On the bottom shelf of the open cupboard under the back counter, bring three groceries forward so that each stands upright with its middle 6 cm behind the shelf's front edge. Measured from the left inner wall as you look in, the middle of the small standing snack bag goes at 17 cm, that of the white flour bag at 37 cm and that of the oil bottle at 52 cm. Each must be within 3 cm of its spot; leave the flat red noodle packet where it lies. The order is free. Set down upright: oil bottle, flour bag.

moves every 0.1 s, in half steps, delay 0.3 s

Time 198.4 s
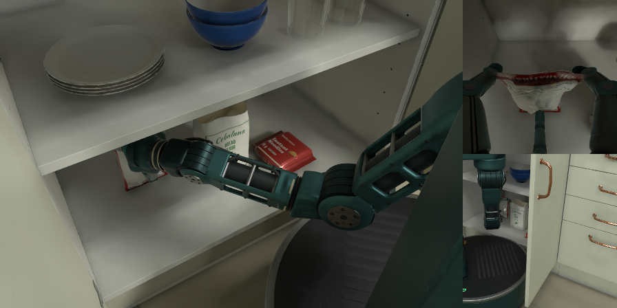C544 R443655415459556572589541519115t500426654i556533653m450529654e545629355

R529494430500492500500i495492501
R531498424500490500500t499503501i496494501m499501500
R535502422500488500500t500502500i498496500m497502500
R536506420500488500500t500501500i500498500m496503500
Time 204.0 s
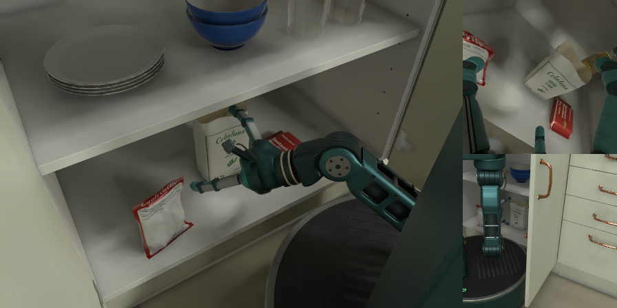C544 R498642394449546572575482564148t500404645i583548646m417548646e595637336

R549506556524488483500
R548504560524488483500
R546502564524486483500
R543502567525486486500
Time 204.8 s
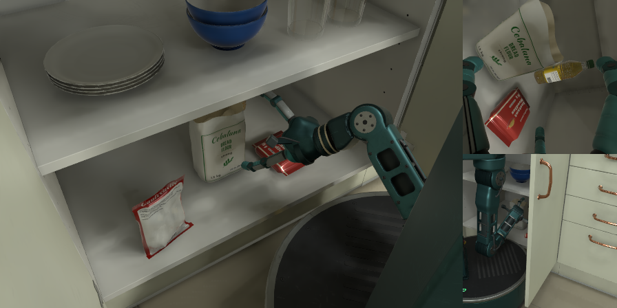C544 R518644420443532575552443564148t500403644i584548645m416548645e588637331

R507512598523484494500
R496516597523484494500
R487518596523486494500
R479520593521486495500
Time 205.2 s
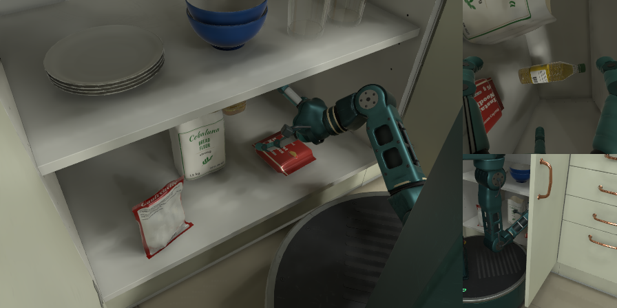C544 R523645439434522572539428558148t500403644i584548645m416548645e582638344

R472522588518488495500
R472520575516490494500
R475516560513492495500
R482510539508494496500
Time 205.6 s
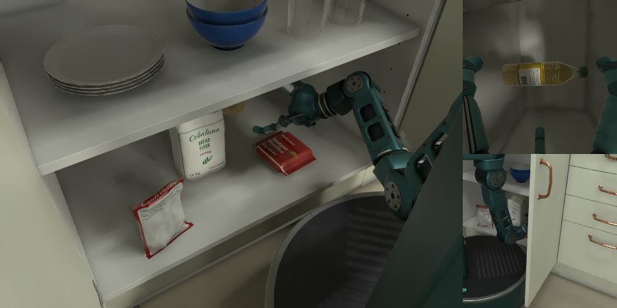C544 R519649460426512567531418549148t500403644i584548645m416548645e578636363

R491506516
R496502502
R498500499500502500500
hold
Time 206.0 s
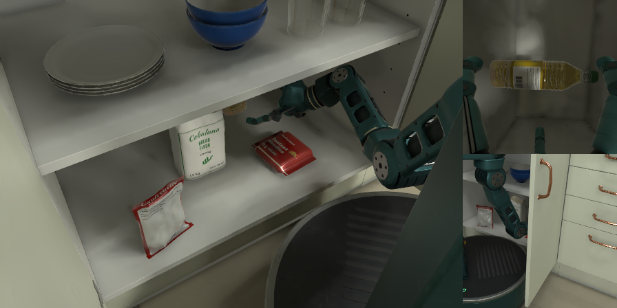C544 R515651471423509563526414543148t500403644i584548645m416548645e576631377

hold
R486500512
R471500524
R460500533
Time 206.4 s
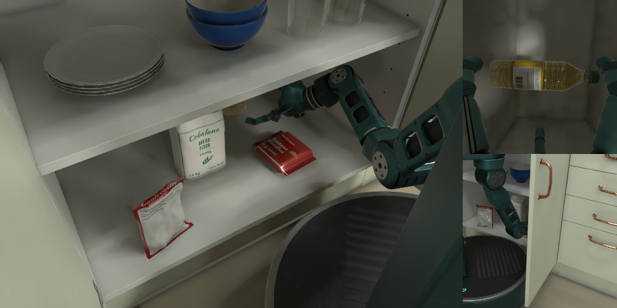C544 R514652471423509564526414543148t500403644i584548645m416548645e575631377

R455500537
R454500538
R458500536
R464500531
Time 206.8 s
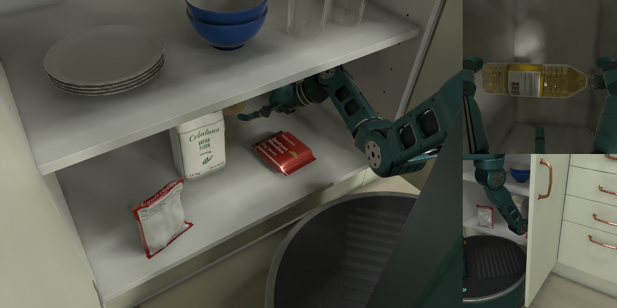C544 R508652476423508564526414543148t500403644i584548645m416548645e573628382

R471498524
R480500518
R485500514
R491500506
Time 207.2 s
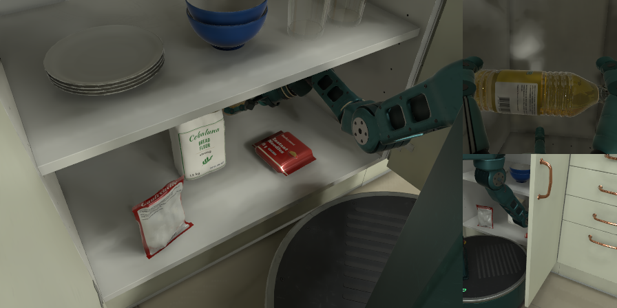C544 R499652483423508564526414543148t500403644i584548645m416548645e567621391

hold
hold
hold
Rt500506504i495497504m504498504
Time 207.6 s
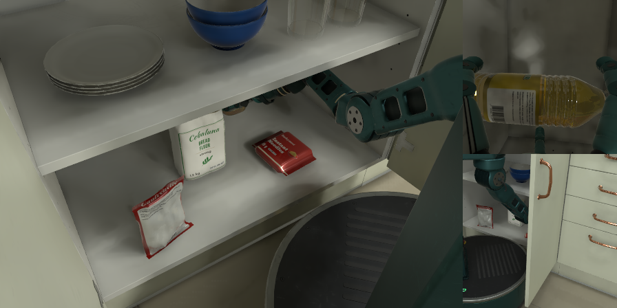C544 R496652486423509564526414543148t500403644i584548645m416548645e565618395

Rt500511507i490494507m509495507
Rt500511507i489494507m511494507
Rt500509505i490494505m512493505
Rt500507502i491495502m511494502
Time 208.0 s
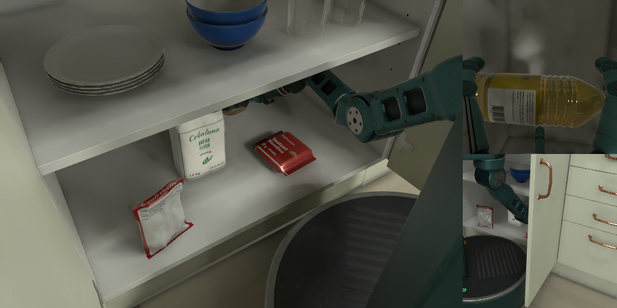C544 R496652486423509564526414543148t500406647i582547647m418548646e565618395

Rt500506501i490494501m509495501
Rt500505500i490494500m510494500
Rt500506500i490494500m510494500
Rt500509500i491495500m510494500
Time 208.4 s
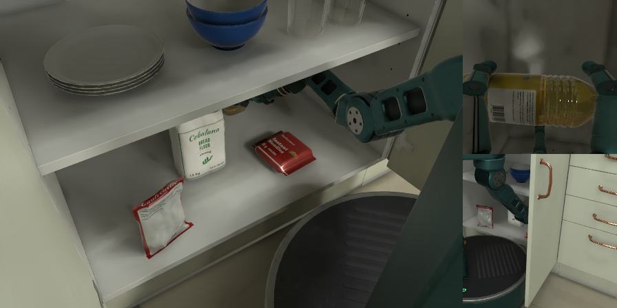C544 R496652486423509564526414543142t500419653i568539653m433539653e565618395

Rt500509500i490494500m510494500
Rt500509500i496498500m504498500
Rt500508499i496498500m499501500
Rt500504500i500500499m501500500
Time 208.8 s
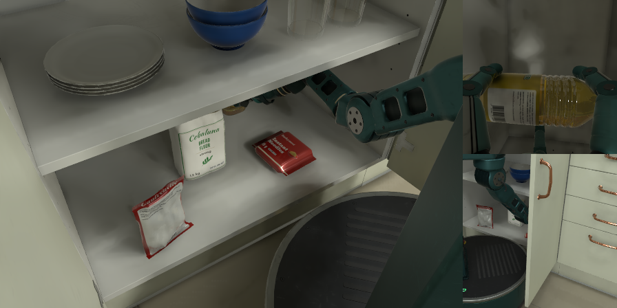C544 R496652486424509564526414543117t500428653i556532653m444532653e565618395

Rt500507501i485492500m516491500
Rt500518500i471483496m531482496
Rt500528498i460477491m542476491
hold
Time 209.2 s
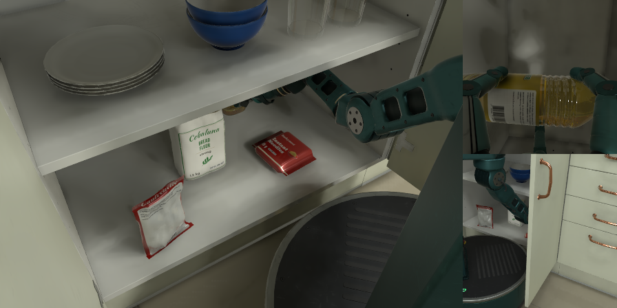C544 R496652486423509564526414543110t500435653i553531652m444532652e565618395

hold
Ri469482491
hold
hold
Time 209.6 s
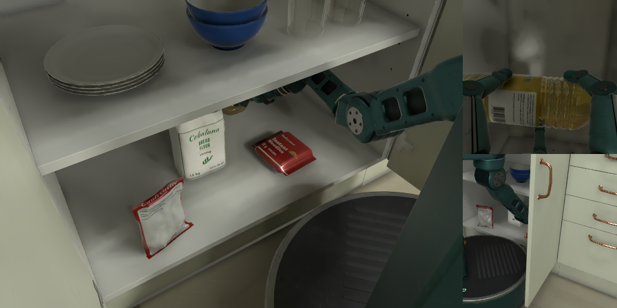C544 R496652485424509564526414544099t500442653i544526653m444532652e565618395

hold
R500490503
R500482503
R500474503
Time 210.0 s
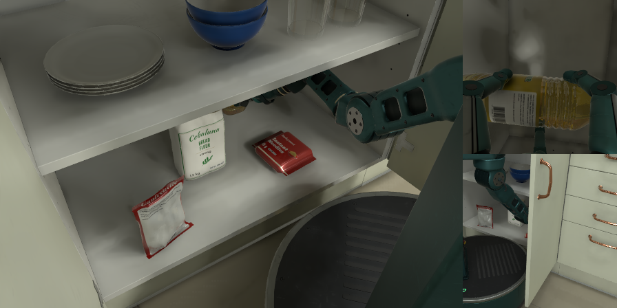C544 R496652485424510564525414544099t500443653i544525653m444532652e565618395

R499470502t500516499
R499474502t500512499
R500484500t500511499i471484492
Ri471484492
